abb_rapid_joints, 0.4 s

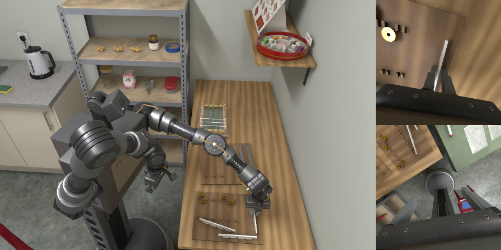R joints 154 2 -115 134 -29 32 -134, 289 -41 331, 0 0 -100, 0 -100 0, 110. L joints 86 -1 -130 31 -63 31 58, 681 188 32, 0 0 -100, 95 30 0, 15. Torso joints 739. Base. Camera 660 -622 1268, -29 70 -66, 93 37 -1
T_ROB_R: MoveAbsJ [154.3,2.1,-115.0,134.3,-28.8,32.4,-134.0], vmax, fine, tool0;
T_ROB_R: g_MoveTo 110.0;
T_ROB_L: MoveAbsJ [86.4,-0.8,-130.4,31.1,-63.3,31.3,58.2], vmax, fine, tool0;
T_ROB_L: g_MoveTo 15.3;
Set_torso [738.6];
Set_base [0.0,0.0,0.0];

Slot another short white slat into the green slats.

T_ROB_L: MoveAbsJ [86.4,-0.9,-130.5,31.0,-63.3,31.4,58.2], vmax, fine, tool0;
T_ROB_L: g_MoveTo 0.3;
Set_base [-0.1,0.0,0.0];
